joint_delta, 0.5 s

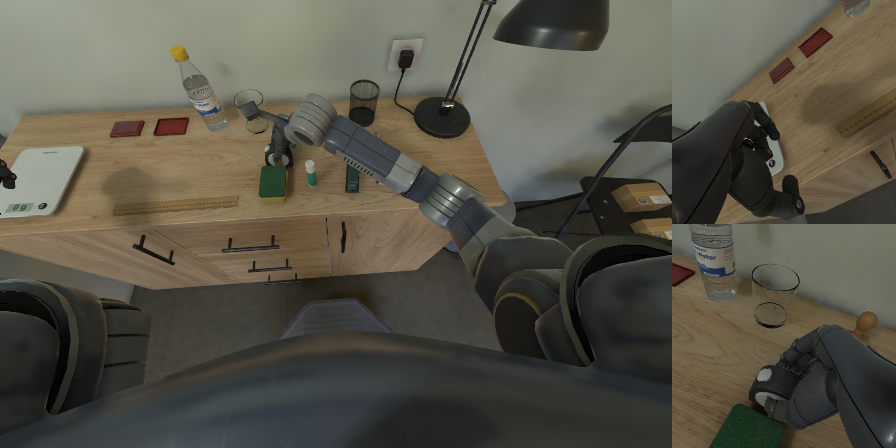R joints 4 54 -61 82 27 -68 68, 550 119 52, -2 43 -90, 100 4 0, 29, tips 15 22 125, 21 66 126, 4 66 125, -12 65 122, -28 65 109. L joints 97 69 -53 80 78 -87 -28, 370 593 146, 0 0 -100, -100 0 0, 28, tips 16 -17 107, 16 -77 107, 6 -44 74, -9 -40 66, -21 -39 59. Torso joints 495. Camera 94 -2 535, 43 -3 -90, -8 -100 0

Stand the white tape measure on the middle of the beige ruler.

R497510507504507487499483t501523493i499488497m500494498r500497499l500498500 L500500500500500500500501t499501500i500500500m500500500r500500500l500500500
